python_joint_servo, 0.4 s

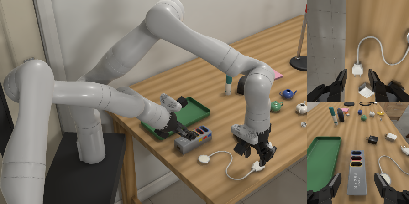R joints 94 52 43 87 -41 12 3, 405 319 87, 54 46 -71, 66 -75 1, 74. L joints 12 44 -5 74 11 59 -67, 635 215 70, 8 9 -99, -73 69 0, 50. Camera 418 -755 973, -9 81 -58, 100 8 -4
right.servo_j([1.643, 0.912, 0.751, 1.512, -0.723, 0.218, 0.045])
right.gripper.move(0.074)
left.servo_j([0.206, 0.773, -0.082, 1.298, 0.190, 1.025, -1.170])
left.gripper.move(0.050)

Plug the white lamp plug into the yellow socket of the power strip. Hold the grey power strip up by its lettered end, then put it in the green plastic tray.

right.servo_j([1.638, 0.920, 0.738, 1.513, -0.732, 0.198, 0.042])
left.servo_j([0.208, 0.777, -0.082, 1.310, 0.195, 1.004, -1.166])
